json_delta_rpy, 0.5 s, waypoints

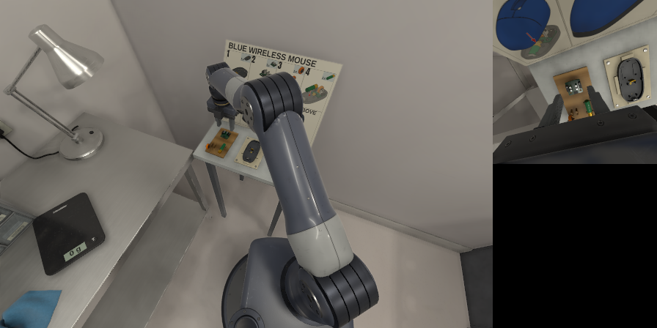R 567 354 922, 0 -1 -100, -25 -97 0, 49. Base. Camera 10 167 1533, 53 10 -84, 18 -98 0

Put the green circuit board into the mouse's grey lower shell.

{"arm": {"position": {"x": 1.6, "y": 1.8, "z": -39.1}}}
